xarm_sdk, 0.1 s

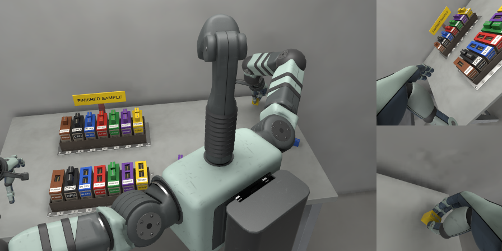R 470 -612 906, 1 -1 -100, 30 -95 1, 12, tips 12 27 104, 20 50 105, 5 52 105, -8 34 52. L 454 378 1074, 0 0 -100, -87 50 0, 81, tips 13 27 93, 18 -105 93, 4 -106 95, -11 -106 91. Base. Camera -392 436 1873, 60 -47 -64, -62 -79 0
right.set_servo_cartesian([470.4, -611.9, 905.8, 179.4, -0.2, 17.6])
right.set_gripper_position(124)
right.move_thumb(12.3, 26.7, 104.2)
right.move_index(20.2, 50.2, 105.3)
right.move_middle(5.4, 52.0, 104.7)
right.move_ring(-8.0, 34.1, 51.9)
left.set_servo_cartesian([454.1, 377.9, 1074.2, -179.7, 0.0, -119.9])
left.set_gripper_position(850)
left.move_thumb(13.2, 27.3, 92.7)
left.move_index(17.7, -105.5, 93.1)
left.move_middle(3.7, -106.0, 94.9)
left.move_ring(-10.9, -106.3, 91.3)
base.move(0.0, 0.0, 0.0)

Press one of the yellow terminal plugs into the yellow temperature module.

right.set_servo_cartesian([464.2, -550.3, 920.1, 179.3, 0.0, 30.6])
right.set_gripper_position(0)
right.move_thumb(13.4, 37.0, 100.8)
right.move_index(19.1, 44.8, 103.3)
right.move_middle(5.2, 47.2, 102.8)
right.move_ring(-8.1, 34.1, 51.0)
left.set_servo_cartesian([453.5, 378.1, 1074.4, -179.7, 0.0, -119.9])
left.move_thumb(13.0, 27.3, 92.1)
left.move_index(17.7, -106.0, 93.1)
left.move_middle(3.7, -106.1, 94.8)
left.move_ring(-10.8, -106.4, 91.2)
